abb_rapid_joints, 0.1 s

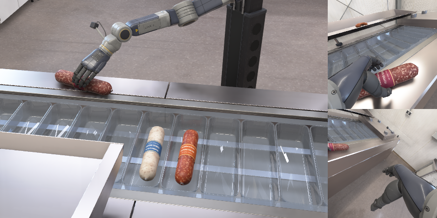R joints 80 82 -61 122 67 -93 61, 430 -319 1147, 9 14 -99, 91 -42 2, 96, tips 15 -12 123, 21 106 124, 4 106 125, -13 107 122, -28 104 102. L joints -35 65 58 35 -56 -35 45, 762 -16 951, 31 -38 -87, -88 -46 -11, 72, tips 15 -3 124, 21 -90 125, 4 -90 125, -13 -90 122, -27 -92 108. Torso joints 636. Camera 1350 1362 1811, -48 -67 -57, -81 59 -1
T_ROB_R: MoveAbsJ [79.7,82.4,-61.3,121.8,67.3,-92.8,61.2], vmax, fine, tool0;
T_ROB_R: g_MoveTo 96.0;
T_ROB_R: Set_thumb [14.9,-12.0,123.1];
T_ROB_R: Set_index [21.1,105.6,124.2];
T_ROB_R: Set_middle [3.9,106.3,125.3];
T_ROB_R: Set_ring [-12.6,106.7,121.6];
T_ROB_R: Set_little [-28.2,104.3,102.2];
T_ROB_L: MoveAbsJ [-35.1,65.2,57.6,34.7,-55.7,-35.1,44.9], vmax, fine, tool0;
T_ROB_L: g_MoveTo 71.8;
T_ROB_L: Set_thumb [15.2,-3.3,124.0];
T_ROB_L: Set_index [20.9,-90.2,125.2];
T_ROB_L: Set_middle [3.8,-90.1,125.2];
T_ROB_L: Set_ring [-12.7,-90.3,121.9];
T_ROB_L: Set_little [-27.2,-92.2,108.0];
Set_torso [636.4];

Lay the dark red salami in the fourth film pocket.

T_ROB_R: MoveAbsJ [79.8,82.4,-61.2,121.9,67.4,-92.8,61.2], vmax, fine, tool0;
T_ROB_L: MoveAbsJ [-33.6,64.5,56.4,30.9,-57.7,-32.6,48.7], vmax, fine, tool0;
T_ROB_L: g_MoveTo 72.2;
T_ROB_L: Set_thumb [15.3,-3.1,124.0];
T_ROB_L: Set_index [20.9,-90.4,125.2];
T_ROB_L: Set_middle [3.9,-90.3,125.2];
T_ROB_L: Set_ring [-12.7,-90.6,121.9];
T_ROB_L: Set_little [-27.1,-91.8,108.5];
